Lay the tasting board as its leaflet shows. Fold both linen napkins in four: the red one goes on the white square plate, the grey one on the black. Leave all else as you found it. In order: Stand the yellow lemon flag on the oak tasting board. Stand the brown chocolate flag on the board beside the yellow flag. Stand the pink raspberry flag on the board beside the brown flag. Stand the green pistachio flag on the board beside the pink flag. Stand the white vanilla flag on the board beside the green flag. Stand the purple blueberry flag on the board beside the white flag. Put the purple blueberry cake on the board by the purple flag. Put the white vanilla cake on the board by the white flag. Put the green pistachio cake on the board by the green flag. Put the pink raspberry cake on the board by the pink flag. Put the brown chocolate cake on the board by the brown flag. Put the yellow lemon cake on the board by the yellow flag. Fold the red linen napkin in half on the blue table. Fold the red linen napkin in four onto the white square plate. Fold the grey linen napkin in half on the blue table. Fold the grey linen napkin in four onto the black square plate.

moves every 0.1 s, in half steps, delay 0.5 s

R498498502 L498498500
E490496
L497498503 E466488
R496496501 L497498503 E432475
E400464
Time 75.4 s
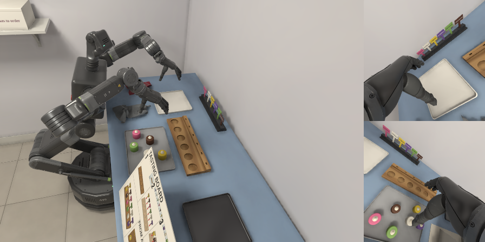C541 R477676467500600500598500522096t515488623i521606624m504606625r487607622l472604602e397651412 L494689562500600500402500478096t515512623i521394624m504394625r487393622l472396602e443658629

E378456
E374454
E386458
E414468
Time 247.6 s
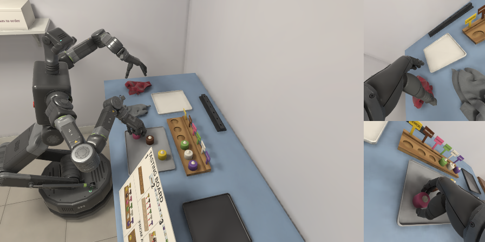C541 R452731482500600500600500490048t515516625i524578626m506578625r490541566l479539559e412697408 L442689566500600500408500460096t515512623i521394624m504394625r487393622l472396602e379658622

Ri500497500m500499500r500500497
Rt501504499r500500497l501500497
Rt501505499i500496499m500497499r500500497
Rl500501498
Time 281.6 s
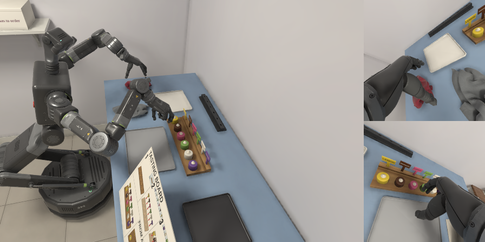C541 R487699478500600500600500490059t515510625i524584626m507584626r491540566l478539559e428692423 L442689566500600500408500460096t515512623i521394624m504394625r487393622l472396602e378658622

R522504533500490498500t500505500i500492500m500491500
R535506550500486498500t500509500i500489500m500488500
R540508557500484498500t500509499i500489499m500494499
R544508563500480498500t500509499m500495499
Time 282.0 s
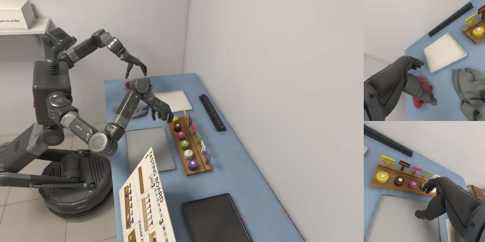C541 R487699477500600500600500490059t515510625i524584626m507584626r491540566l478539559e427692422 L442689566500600500408500460096t515512623i521394624m504394625r487393622l472396602e378658622

R547510567499480496500t500502499m500496499
R549510568501480496500t501506499i499496500m500493499r499500498l501500498
R550510572501478496500t500502500i500500501m500499500r499500500l501500500e527498557
R549510570501478496500t500504500i500499500m500499500
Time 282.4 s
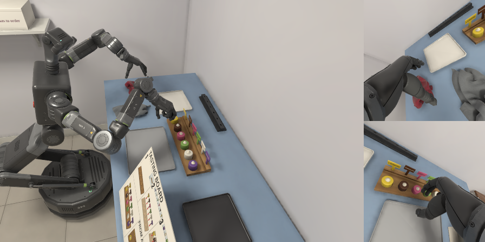C541 R492700485500600500600500498044t515516625i524575626m507574626r491540566l478539559e431692427 L442689566500600500408500460096t515512623i521394624m504394625r487393622l472396602e378658622

R549510570499480496500t500500501i500501500m500503501r500500501l500500501
R547508565499482496500i500501500m500502501
R542508561501482496500t500499500
R535508550501484496500
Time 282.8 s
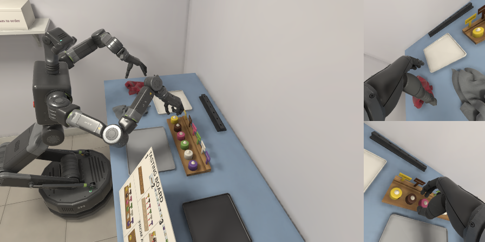C541 R503703498502600501599498512030t515523624i523569625m507568624r490540565l479539558e437694438 L442689566500600500408500460096t515512623i521394624m504394625r487393622l472396602e378658622

R527506541502488498500
R517512524500494498500
R505520509
R498530502
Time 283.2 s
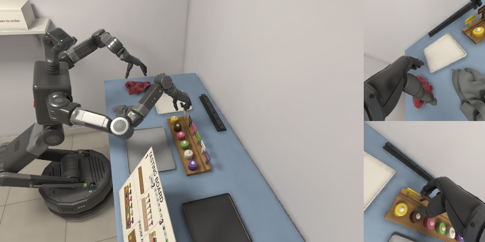C541 R514705512503600500596497527032t515524625i524570625m507570625r490540566l479539559e442693451 L442689566500600500408500460096t515512623i521394624m504394625r487393622l472396602e379658622

R498532500
R498532500
R498524500t500503500i500497500m500497500
R500514502t500505500i500495500m500495500
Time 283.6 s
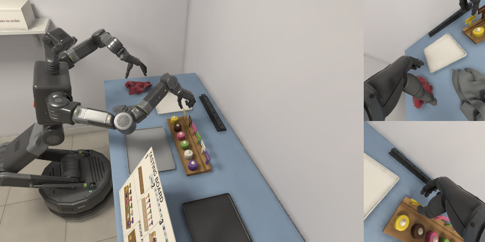C541 R519709519504600501594496534032t515523624i524570625m507571625r490540566l479539559e444693459 L442689566500600500408500460096t515512623i521394624m504394625r487393622l472396602e379658622

R502502504i500495500m500495500
R506498503t500504500i500495500m500495500
R506496503t500504500i500496500m500495500
R507496505t500504500i500497500
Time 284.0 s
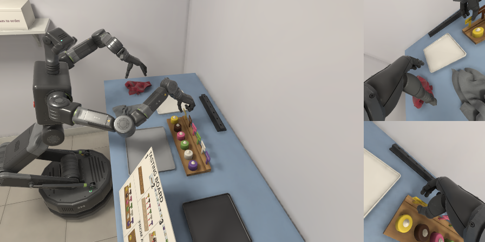C541 R519715519504600501594496534032t515523624i524570625m507570625r490540566l479539559e443696458 L442689566500600500408500460096t515512623i521394624m504394625r487393622l472396602e379658622

R505496505m500498499
Rt500508498i499495499m500496498r500500498l500500498
Rt500501500i500499500m499500500r500500501l500500501
R498496500t500500501i500498500m500499501r500500501l500500501
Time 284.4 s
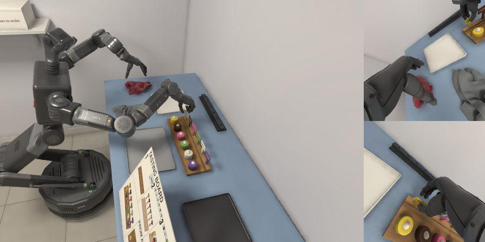C541 R521716520504600501594496533020t515529624i524564625m507564626r490540566l479539559e443697459 L442689566500600500408500460096t515512623i521394624m504394625r487393622l472396602e379658622

Rt500501501i500496500m500497501
Rt500504500m500496500
Rt500505500i500495500m500495500
Rt500505500i500496500m500495500
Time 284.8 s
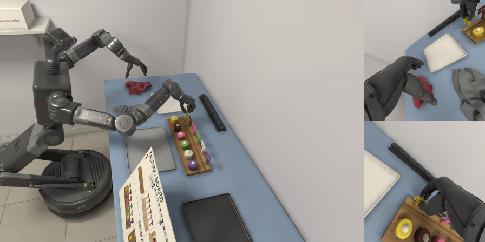C541 R522716520504600501594496534009t515535623i523559625m507559624r490540565l478539558e444697460 L442689566500600500408500460096t515512623i521394624m504394625r487393622l472396602e379658622

Rt500504500i500495500m500495500
Rt500504498i500499499m500499499
Rt501511496i499496498m500497497r500500498l501500498
Rt502517493i498494497m499494496r500500497
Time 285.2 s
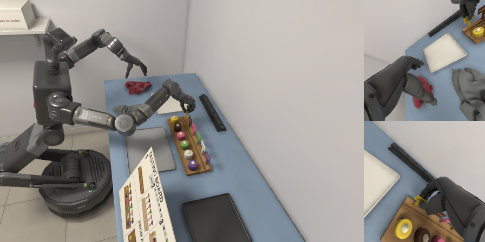C541 R522716520504600501594496534004t515537624i523556625m506557625r490540566l478539560e444697460 L442689566500600500408500460096t515512623i521394624m504394625r487393622l472396602e379658622

Rt502517494i498493497m499493496r500500497l501500497
Ri498492497m499492496r500500497
Rr500500497l501500497
R498498500r500500497
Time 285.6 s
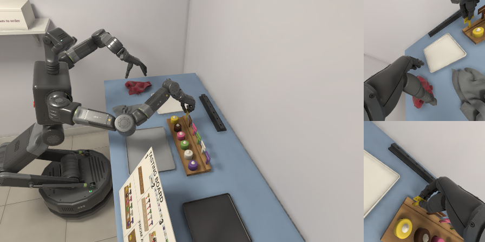C541 R522716520504600501594496534001t515538625i524554625m506554626r490540566l478539560e444697460 L442689566500600500408500460096t515512623i521394624m504394625r487393622l472396602e379658622

Rr500500497l500500498
Rr500501497l500500498
hold
Rt501515494r500501498l500501498
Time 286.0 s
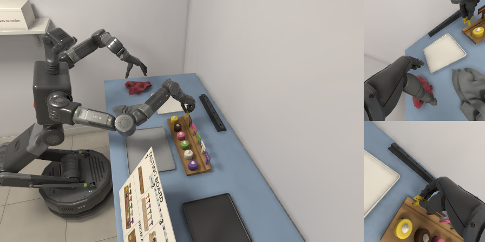C541 R522716520504600501594496534000t515540624i523554625m506554625r490540562l479539556e444697460 L442689566500600500408500460096t515512623i521394624m504394625r487393622l472396602e379658622

R496498501
hold
R494498501r500501499l500501499
R494498501
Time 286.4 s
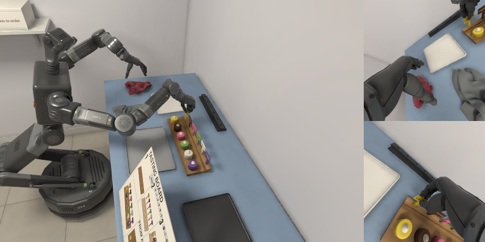C541 R522716520504600501594496534000t515540624i523554625m506554625r490540558l479539553e444697460 L442689566500600500408500460096t515512623i521394624m504394625r487393622l472396602e379658622

R494498501
Ri498491496r499501499
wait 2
Rt501508497i499496498m500496498
Rt500501500i500500501m500501500
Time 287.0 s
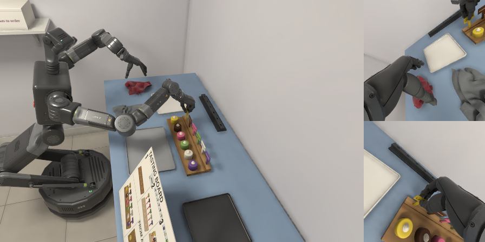C541 R522716520504600501594495534000t515540624i523554625m506554625r490542557l478541551e443697460 L442689566500600500408500460096t515512623i521394624m504394625r487393622l472396602e379658622

Rt500499500i500501500r501500500
Rt500499500i500501500m500502500
Rt500498500i500502500m500502500
R496496501t500498500i500503500m500503500
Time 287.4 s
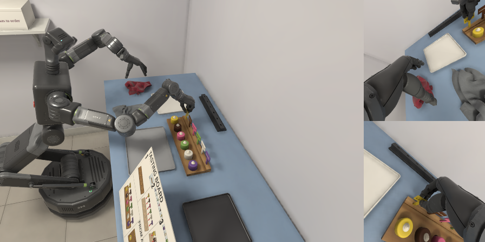C541 R521717520504600501594495534000t515540624i523554625m506554625r490542556l478541551e443697460 L442689566500600500408500460096t515512623i521394624m504394625r487393622l472396602e379658622

Rt500492500i500509500m500508500r499500503l500500502
Rt500490500i500510500m500510500r499499504l500499503
Rr500497505l501498506
Ri501504500r500499505
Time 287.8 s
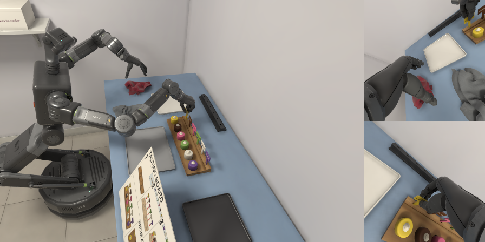C541 R521717520504600501594496534003t515538624i523555625m506556625r490542556l478541551e443697460 L442689566500600500408500460096t515512623i521394624m504394625r487393622l472396602e379658622

Rr500500504l500500503
Rr500501503l500500502
Rr500500502l500500502
Rr500500502
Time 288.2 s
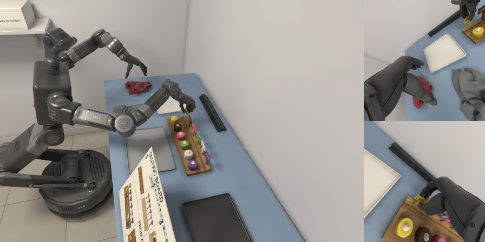C541 R521717520504600501594496534018t515531624i523563625m506564625r490542559l478541553e443697460 L442689566500600500408500460096t515512623i521394624m504394625r487393622l472396602e379658622

hold
hold
R498478500
R498460500
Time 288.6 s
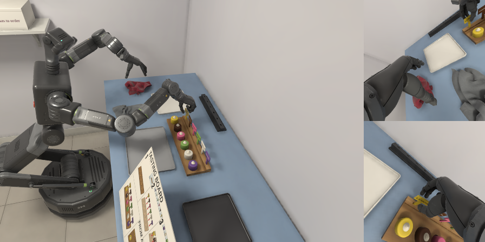C541 R521717520504600501594496534025t515527624i524567625m506567625r490541564l478539558e443697460 L442689566500600500408500460096t515512623i521394624m504394625r487393622l472396602e379658622

R496448502e503470508
R494454499t500497500i500503500m500503500
R482462486t500491500i500508500m500508500
R468472470t500488500i500511500m500511500
R456474455500502502500
R447472448
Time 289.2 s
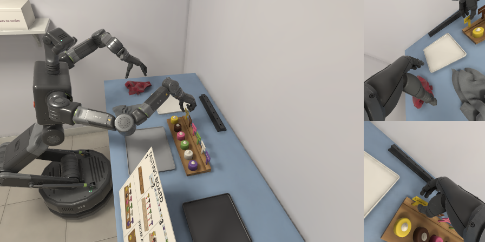C541 R521713520504600501594495534025t515527624i524567625m506567625r490541566l478539559e444695460 L442689566500600500408500460096t515512623i521394624m504394625r487393622l472396602e379658622

R441470445499502504500
R438466439
R436464438499502504500
R436466438e474490439
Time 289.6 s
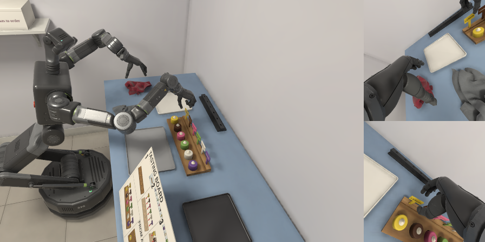C541 R518705517505600501594495534041t515519624i524575626m506575625r490541566l478539559e444692457 L442689566500600500408500460096t515512623i521394624m504394625r487393622l472396602e379658622

R438468441499502504500e472488441
R443468445
R452474454499502504500
R461476465
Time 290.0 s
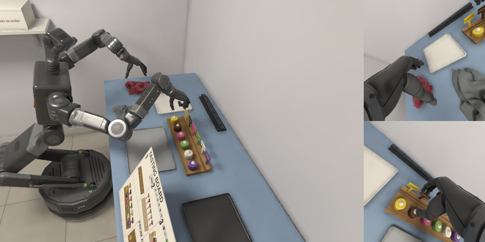C541 R507700506503600501595497532050t514514624i524579625m506579625r490541566l478539559e440692445 L442689566500600500408500460096t515512623i521394624m504394625r487393622l472396602e379658622

R475486481
R489492493
hold
hold
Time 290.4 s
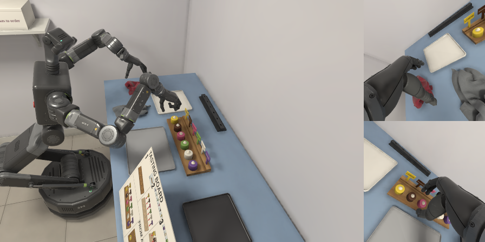C541 R495694493501600500595499531050t515514624i524579625m506579625r490541566l478539559e434690432 L442689566500600500408500460096t515512623i521394624m504394625r487393622l472396602e379658622

hold
hold
B499504498
B498515492
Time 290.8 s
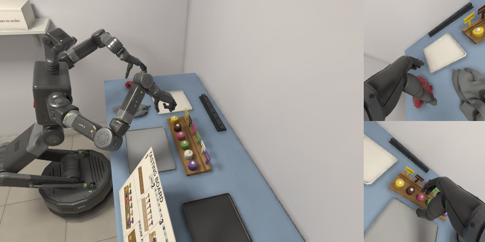C541 R490691488500600500595500530050t515514624i524579625m506579625r490541566l478539559e432689428 L442689566500600500408500460096t515512623i521394624m504394625r487393622l472396602e379658622

B496530484
B494544477
B493553473
B492558470
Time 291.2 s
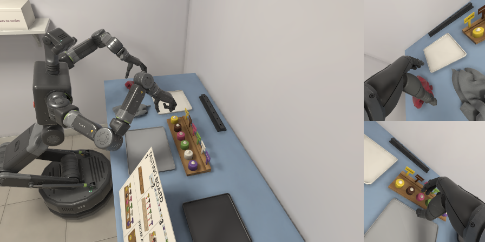C541 R490691488500600500595500530050t515514624i524579625m506579625r490541566l478539559e432689428 L442689566500600500408500460096t515512623i521394624m504394625r487393622l472396602e379658622

B492557470
B493551473
B495539480
B497524488
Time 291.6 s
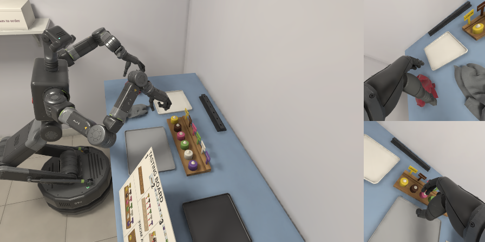C541 R481691492500600500597500525050t514514624i524579625m506579625r490541566l478539559e423689434 L437689572500600500407500464096t515512623i521394624m504394625r487393622l472396602e377658630

hold
hold
hold
hold
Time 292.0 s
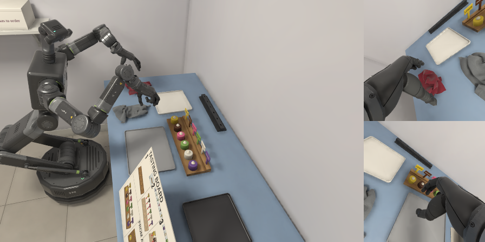C541 R466691500500600499598500517050t515514624i524579625m506579625r490541566l478539559e403689446 L429689583500600500404500472096t515512623i521394624m504394625r487393622l472396602e374658645

hold
hold
hold
hold
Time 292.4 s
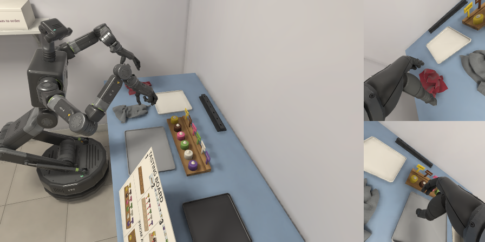C541 R465691500500600500599500516050t515514624i524579625m506579625r490541566l478539559e398690450 L428689584500600500404500474096t515512623i521394624m504394625r487393622l472396602e374658649

R498498501 L498498501
R496490501 L496490501
R494474502499500498500e503492510 L494476502499500498500e505506495
R494458502e499480513 L492460502e506502490
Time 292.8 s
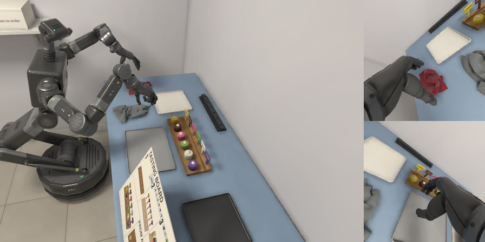C541 R464691501500600500599500516050t515514624i524579625m506579625r490541566l478539559e399689449 L428689584500600500404500474096t515512623i521394624m504394625r487393622l472396602e374658649

R494446500e498468515 L494448500e503490487
R494442502e501464518 L496444499e499484484
R496448501500500500500e499464517 L498450501e498480484
R499454502e495462512 L499454502e494476487
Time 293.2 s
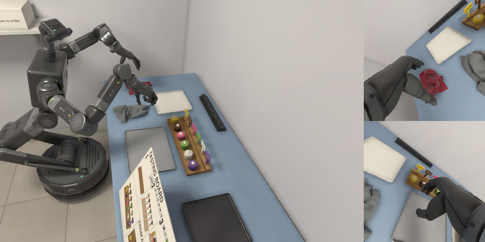C541 R464690500500600500599500516050t515514624i524579625m506579625r490541566l478539559e399689450 L428688584500600500404500474096t515512623i521394624m504394625r487393622l472396602e374658649

R499456502e495462510 L499458502e495474489
R499460502e495464510 L499460502e495476489
R498458501e495462510 L499458502e495476489
R499456502e495460510 L499456502e494474487
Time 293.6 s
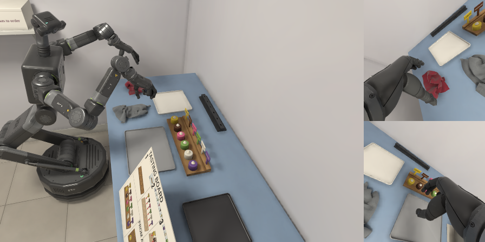C541 R463679500501600500599499516050t515514624i524579625m506579625r490541566l478539559e399683453 L427677584501600500404501474096t515512623i521394624m504394625r487393622l472396602e374656647

R499454502e495460512 L498456501e496474487
R499456502e495460512 L499456502e496476487
R499456502e498462513 L499458502e498478486
R501464502e497468511 L499466502e500486485
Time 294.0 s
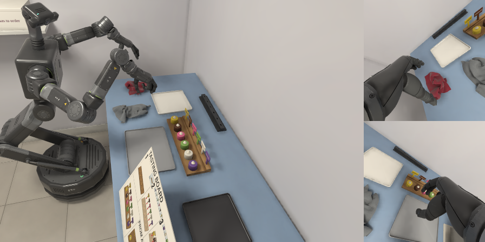C541 R464671500501600500599499516050t515514624i524579625m506579625r490541566l478539559e398675455 L428669584500600500404500474096t515512623i521394624m504394625r487393622l472396602e373651645

R501478502e497480511 L501480502e502500485
R501492502500500500500e500496508 L501492502500500500500e502510487
Le504510493
hold
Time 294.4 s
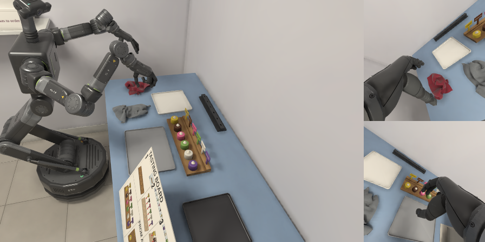C541 R464662500501600500599499516050t515514624i524579625m506579625r490541566l478539559e397667457 L428659584500600500404500474096t515512623i521394624m504394625r487393622l472396602e372646642

hold
L494494502500500500500
E504502
E524510
